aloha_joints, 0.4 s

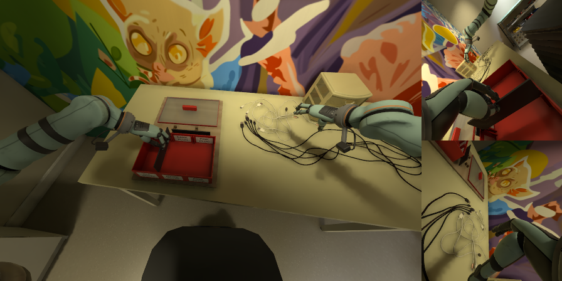R joints 28 85 -21 118 70 -46 11, 539 -336 141, 40 -21 -89, 70 70 15, 81, tips 13 -10 103, 18 89 104, 3 90 105. L joints 43 71 -33 116 123 -69 -22, 441 186 109, -1 -13 -99, -14 98 -13, 0, tips 14 -37 103, 24 -46 105, 4 -50 106. Torso joints 171. Base. Head 2 44. Camera 186 2 533, 55 2 -84, 3 -100 -1
[0.757, 1.237, -0.573, 2.018, 2.149, -1.208, -0.384, 0.00, 0.014, -0.037, 0.103, 0.024, -0.046, 0.105, 0.004, -0.050, 0.106, 0.495, 1.481, -0.361, 2.064, 1.229, -0.798, 0.186, 1.00, 0.013, -0.010, 0.103, 0.018, 0.089, 0.104, 0.003, 0.090, 0.105, 0.171, 0.000, 0.000, 0.000, 0.028, 0.768]

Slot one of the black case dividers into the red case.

[0.707, 1.192, -0.592, 1.986, 2.090, -1.180, -0.440, 0.00, 0.018, -0.065, 0.087, 0.017, -0.032, 0.098, 0.004, -0.039, 0.100, 0.495, 1.482, -0.361, 2.064, 1.229, -0.798, 0.186, 1.00, 0.013, -0.010, 0.103, 0.018, 0.089, 0.104, 0.003, 0.090, 0.105, 0.171, 0.000, 0.000, 0.000, 0.026, 0.766]
